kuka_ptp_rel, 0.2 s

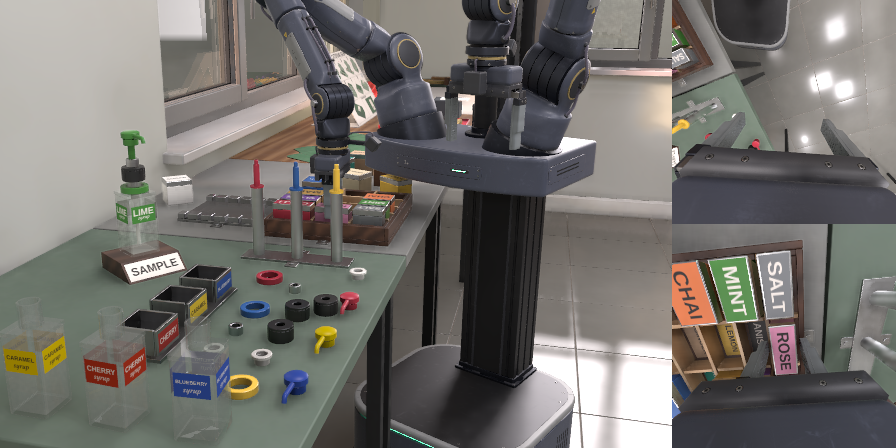R joints 12 53 27 119 -75 43 141, 377 -120 61, 0 0 -100, 91 42 0, 45. L joints -4 16 -2 109 -23 58 15, 409 238 259, 0 0 -100, 0 100 0, 110. Torso joints 530. Base. Camera 1537 862 495, -73 -62 -29, -64 77 0

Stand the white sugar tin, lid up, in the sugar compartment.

R: PTP_REL {A1 0.54, A2 -2.95, A3 2.14, A4 0.78, A5 3.13, A6 1.61, A7 -2.10}
